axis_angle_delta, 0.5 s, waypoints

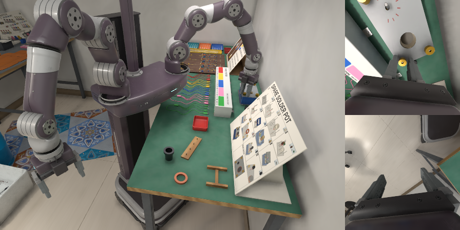R 239 -499 940, 0 0 -100, 0 100 0, 94. L 310 498 876, 0 0 -100, 100 -7 0, 28. Base. Camera 756 -555 1482, -57 58 -58, 71 70 0

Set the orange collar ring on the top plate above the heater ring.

right position: 0.0 0.0 0.0
left position: 0.2 -1.4 3.2; rotation: 0.07 -0.37 0.93 0.5; gripper: 3.1
base: 0.0 0.0 0.0
